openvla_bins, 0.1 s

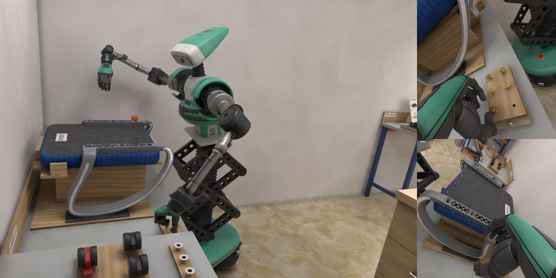R -572 -294 1823, -9 95 30, 20 31 -93, 56, tips 15 12 124, 21 82 125, 4 82 125, -13 83 121, -28 84 110. L -152 348 1219, -11 95 31, 57 31 -76, 13, tips 18 -27 107, 17 -67 108, 6 -43 74, -10 -40 66, -21 -39 60. Base. Camera 739, 10 -95 -30

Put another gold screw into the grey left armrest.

128 128 128 128 128 128 149 128 128 128 128 128 128 128 128 128 128 128 128 128 128 128 128 132 129 128 128 128 34 128 128 128 128 128 128 128 128 128 128 128 128 128 128 128 128 128 128
